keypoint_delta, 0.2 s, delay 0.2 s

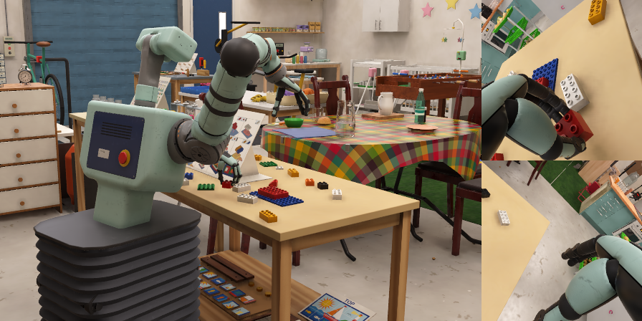R 144 221 1703, 0 100 0, 91 0 40, 81, tips 13 -10 103, 18 89 104, 3 90 105. L -41 504 1985, -1 100 0, -93 -1 36, 27, tips 13 -15 104, 17 -54 105, 3 -54 105. Base. Camera 563, 0 21 98, 100 0 0

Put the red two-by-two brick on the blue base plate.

R501500500t500500500i500500500 L559490489514501485490501514t501480495i499513496m501508497 B500500500
